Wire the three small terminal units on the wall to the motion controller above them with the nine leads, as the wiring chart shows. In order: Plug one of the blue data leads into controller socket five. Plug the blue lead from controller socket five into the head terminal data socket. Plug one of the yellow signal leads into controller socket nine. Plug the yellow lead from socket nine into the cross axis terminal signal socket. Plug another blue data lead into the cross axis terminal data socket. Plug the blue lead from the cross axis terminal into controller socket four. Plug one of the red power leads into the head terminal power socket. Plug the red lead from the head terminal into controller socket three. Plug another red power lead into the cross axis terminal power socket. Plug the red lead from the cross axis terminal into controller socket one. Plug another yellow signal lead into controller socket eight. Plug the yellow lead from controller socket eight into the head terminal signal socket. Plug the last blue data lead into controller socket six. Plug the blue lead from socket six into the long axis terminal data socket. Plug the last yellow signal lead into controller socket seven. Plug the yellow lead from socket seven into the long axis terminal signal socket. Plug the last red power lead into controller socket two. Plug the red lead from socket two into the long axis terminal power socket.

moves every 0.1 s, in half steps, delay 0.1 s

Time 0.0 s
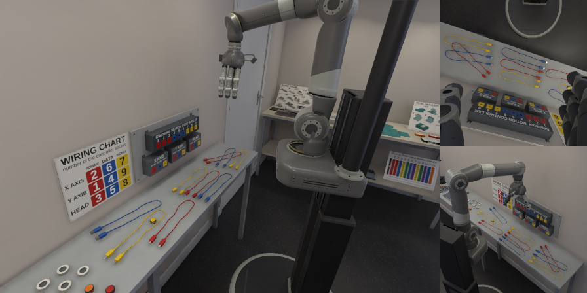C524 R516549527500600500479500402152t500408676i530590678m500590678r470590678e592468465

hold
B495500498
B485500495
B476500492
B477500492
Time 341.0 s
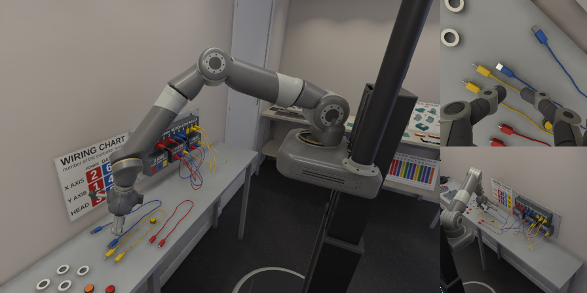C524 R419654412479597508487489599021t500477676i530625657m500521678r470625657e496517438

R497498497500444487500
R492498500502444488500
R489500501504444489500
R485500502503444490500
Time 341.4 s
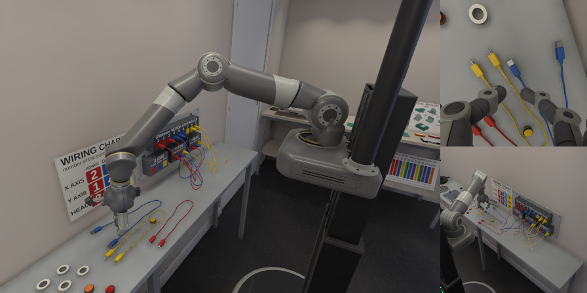C524 R418653411487599500441492581021t500477676i530625657m500521678r470625657e495522447

R482500503505446491500
R483500501507450492500
R487504500506458494500
R490506499504466495500
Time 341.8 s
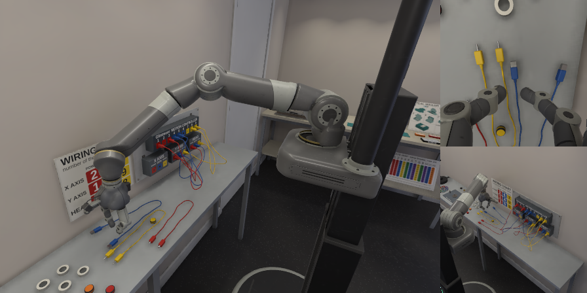C524 R415654412494600500414495551021t500477676i530625657m500521678r470625657e493529447

R493508502503478497500e497524497
R495510503503488499500
R497508501502494501500
hold
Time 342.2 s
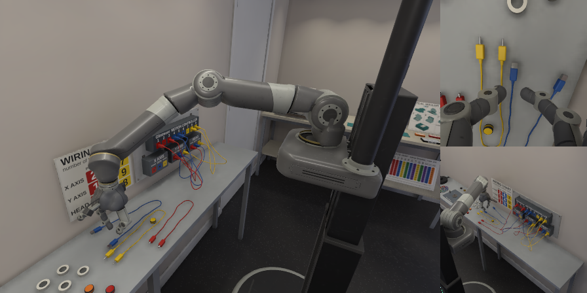C524 R413656412496600502407496537021t500477676i530625657m500521678r470625657e492535446

hold
hold
R499516496500502500500t500502499i500499501m500496499r500499501
R496532492498504499500t500505498i500495504m500492497r500495504
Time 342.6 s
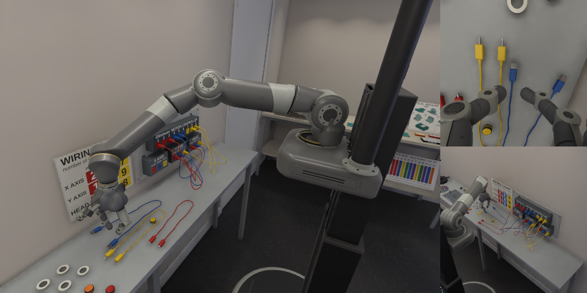C524 R413656412496600502407495537021t500477676i530625657m500521678r470625657e492535446

R496544492498504499500t500502499i500499500m500497499r500500501
R495544494500504500500t500504499i500497502m500495498r500497502
R497536495t500499501i500503497m500504502r500503498
R499526497i500502499
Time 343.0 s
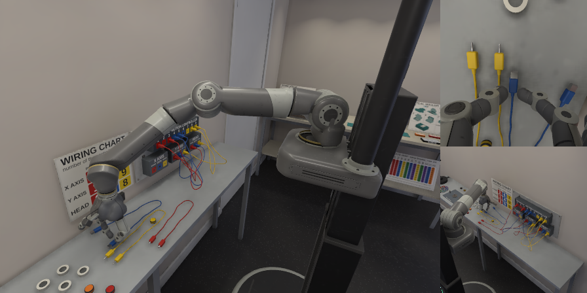C524 R412665410497600501408497540012t500480675i530622659m500515676r470622659e492543442

R498520499
R500516500i500501499
hold
Rt500503501m500495500
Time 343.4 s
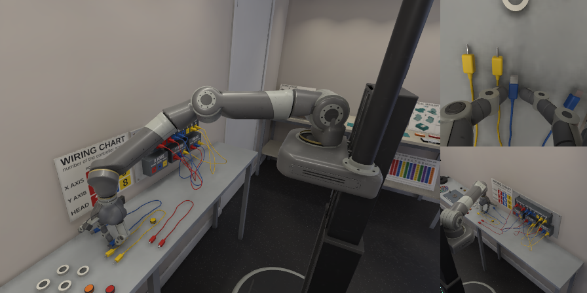C524 R412668410497600501408497540017t500479675i530624657m500519678r470625657e492547441

hold
Rt500503501m500494500
Rt500500501m500498499
Rt500504499i500499502m500493497r500499501
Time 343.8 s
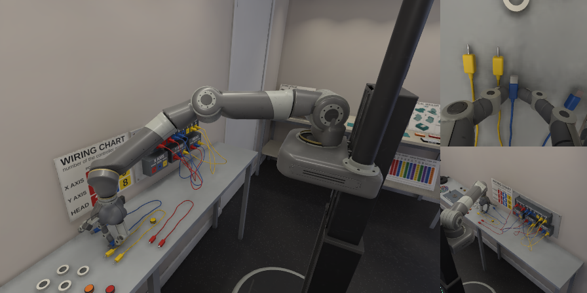C524 R412668410497600501408497539012t500481676i530624657m500516679r470625657e492547441

Rt500507497i500496504m500488495r500495504
Rt500508497i500493506m500486495r500490508
Ri500493506
Ri500492506r500492506
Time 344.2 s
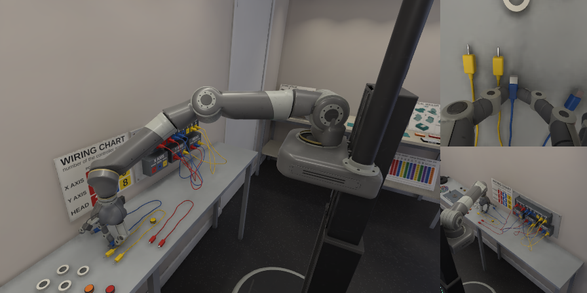C524 R412668410497600501408497539010t500481675i530620661m500514678r470618662e492547441

Ri500492506r500492506
R497506501i500492506r500492505
R497500501i500492505r500492505
R499488502i500492505r500492505
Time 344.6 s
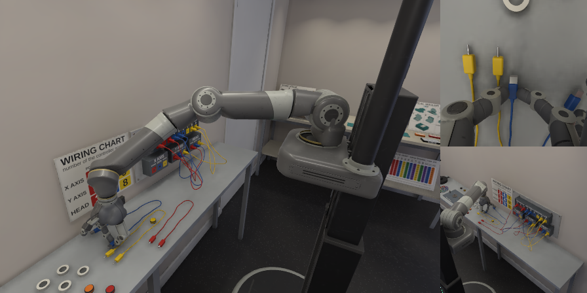C524 R412668410497600501408497539010t500481675i530612667m500514678r470610668e492547441

R499476502i500492505r500492505
R499466502i500492505r500492504
R502468501i500493504r500496502
R500476500r500497501
